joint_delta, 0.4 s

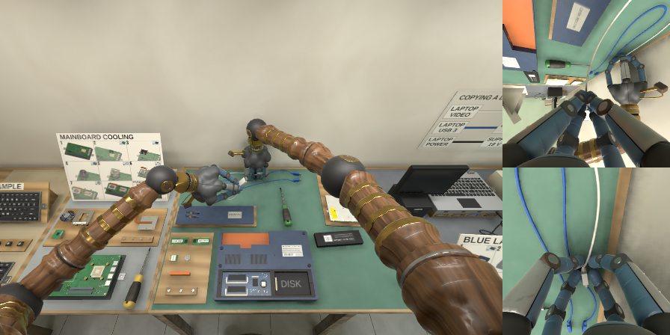R joints 4 66 -83 40 66 -72 81, 861 -19 21, 9 0 -100, 73 -68 6, 18, tips 0 -19 179, 19 0 179, 0 19 179, -23 -3 179. L joints 70 46 -97 120 60 -55 -66, 641 59 189, 40 -68 -62, 48 73 -49, 0, tips 0 9 183, 11 0 184, 2 -10 184, -13 2 185. Torso joints 439. Base. Camera 116 2 863, 68 0 -73, 0 -100 0

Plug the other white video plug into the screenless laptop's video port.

R502498499504497506502482t500512493i483500490m500482489r517503491 L501500500501500500500500t500483491i476500487m499524488r525498487
